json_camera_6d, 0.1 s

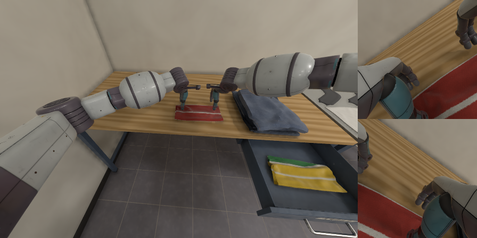R 230 -104 791, 0 72 69, 8 -69 72, 65, tips 21 15 153, 30 101 154, 5 101 155. L 27 -104 795, 0 72 69, -8 69 -72, 66, tips 21 -15 153, 30 -101 154, 6 -101 154. Base. Head 5 45. Camera 1329, 0 -71 -71
{"right": {"position": [0.230, -0.104, 0.791], "rotation": [-0.997, -0.055, 0.057, 0.080, -0.692, 0.717], "gripper": 0.065, "thumb": [0.021, 0.015, 0.153], "index": [0.030, 0.101, 0.154], "middle": [0.005, 0.101, 0.155]}, "left": {"position": [0.027, -0.104, 0.795], "rotation": [0.997, 0.056, -0.057, -0.080, 0.687, -0.722], "gripper": 0.066, "thumb": [0.021, -0.015, 0.153], "index": [0.030, -0.101, 0.154], "middle": [0.006, -0.101, 0.154]}, "base": [0.000, 0.000, 0.000], "head": [0.087, 0.785]}

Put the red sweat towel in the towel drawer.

{"right": {"position": [0.229, -0.097, 0.796], "rotation": [-0.997, -0.057, 0.057, 0.080, -0.698, 0.712], "gripper": 0.066, "thumb": [0.021, 0.015, 0.153], "index": [0.030, 0.101, 0.154], "middle": [0.005, 0.101, 0.155]}, "left": {"position": [0.026, -0.097, 0.801], "rotation": [0.997, 0.057, -0.057, -0.080, 0.691, -0.718], "gripper": 0.066, "thumb": [0.021, -0.015, 0.153], "index": [0.030, -0.101, 0.154], "middle": [0.006, -0.101, 0.154]}, "base": [0.000, 0.000, 0.000], "head": [0.088, 0.785]}
